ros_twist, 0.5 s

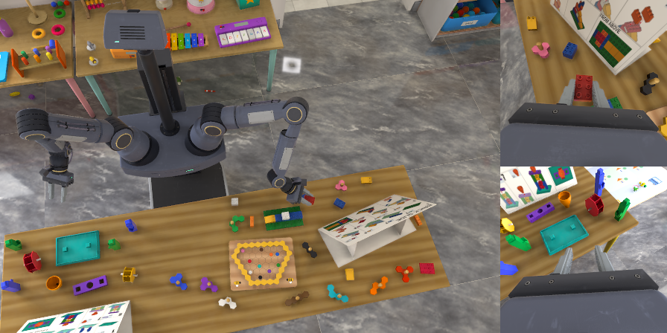R 216 -504 945, 66 -30 -68, -42 -91 0, 42. L 375 573 848, 32 67 -67, 91 -42 0, 31. Base. Camera 921 157 2579, -40 10 -91, 18 98 2

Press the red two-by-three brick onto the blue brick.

right_twist: {linear: {x: 0.001, y: -0.001, z: 0.000}, angular: {x: 0.00, y: 0.00, z: 0.00}}
right_gripper: {position: 0.042}
left_twist: {linear: {x: 0.068, y: -0.167, z: 0.024}, angular: {x: 0.00, y: 0.00, z: 0.64}}
left_gripper: {position: 0.000}
cmd_vel: {linear: {x: 0.000, y: 0.000}, angular: {z: 0.000}}
